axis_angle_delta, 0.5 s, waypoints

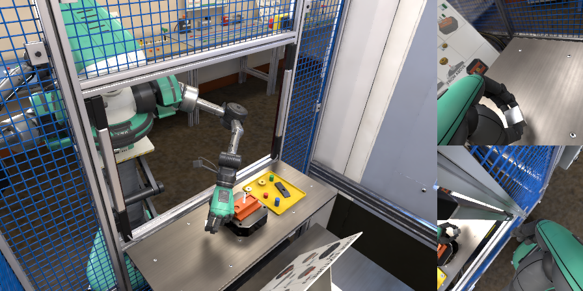R 281 -106 378, 18 79 -58, 35 -60 -72, 96, tips 15 -12 123, 21 106 124, 4 106 125, -13 107 122, -28 104 102. L 536 117 48, -14 -23 -96, -84 55 -1, 20, tips 15 -28 124, 24 -63 126, 6 -63 125, -10 -41 58, -22 -41 53. Base. Camera 1100 -258 821, -67 48 -56, 57 82 2

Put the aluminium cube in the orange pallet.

right position: 0.0 0.0 0.0
left position: -2.6 5.7 7.6; rotation: 0.07 0.00 1.00 13.1; gripper: 0.5; thumb: 0.2 -1.7 -0.5; index: -0.1 1.0 -0.3; middle: 0.0 0.8 -0.3; ring: -0.1 -0.2 -0.2; little: 0.0 -0.1 -0.2
base: 0.0 0.0 0.0
